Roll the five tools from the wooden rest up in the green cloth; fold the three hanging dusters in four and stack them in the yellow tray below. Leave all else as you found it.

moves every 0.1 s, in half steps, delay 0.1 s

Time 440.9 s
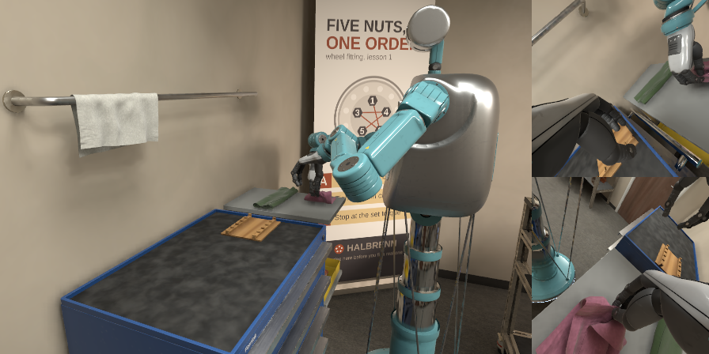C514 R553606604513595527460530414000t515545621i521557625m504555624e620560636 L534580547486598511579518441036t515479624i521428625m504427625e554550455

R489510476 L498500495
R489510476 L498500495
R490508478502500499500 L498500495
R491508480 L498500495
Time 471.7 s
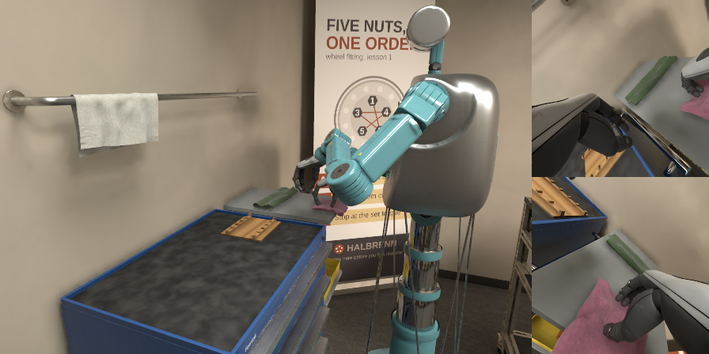C514 R561614595500600500412500548044t515518625i521576625m504577626e647581617 L535586556491599506580511441009t515465624i521441626m504441625e553557467

hold
Rt500499500
hold
R500500500500500500500
R501498502m501499500
R501492502
R502484504
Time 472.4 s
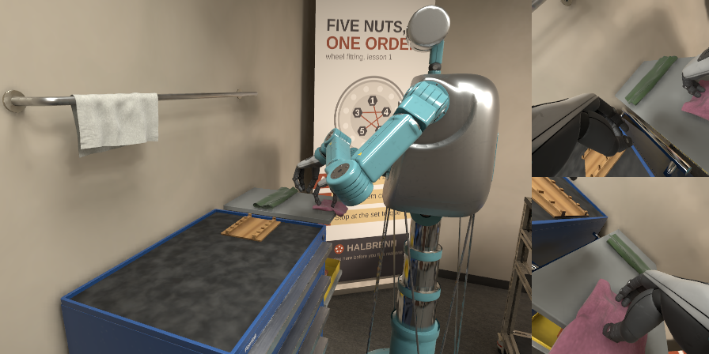C514 R561614595500600500412500548044t515517625i521576625m504576625e647581617 L535586556491599506580511441009t515465624i521441626m504441625e553557467

R502476505
R503470512
R506464517501498502500
R508464527502494505500m500501500
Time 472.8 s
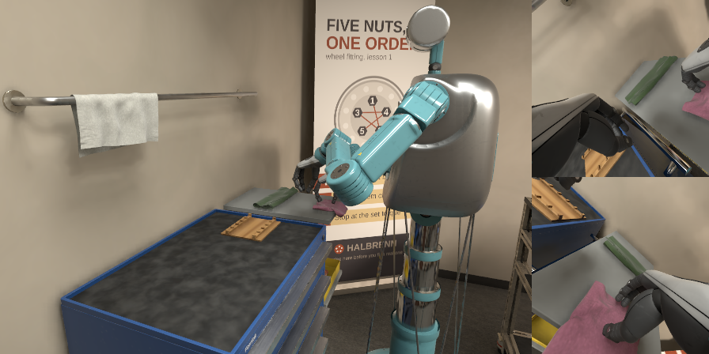C514 R562608597500600500412500548044t515517625i521576625m504576625e647580619 L535586556491599506580511441009t515465624i521441626m504441625e553557467

R512466536504492505500
R515468544505490506500
R516468550503488507500
R517468552503488507500
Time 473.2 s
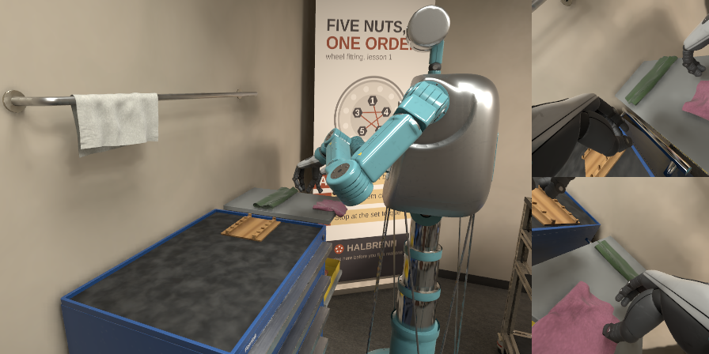C514 R565601605495600503409494542045t515517625i521576625m504577625e652578628 L535586556491599506580511441009t515465624i521441626m504441625e553557467

R516468550504488509500
R513472544503490507500e530478548
R510476537502492505500e523478542
R506482528502494504500
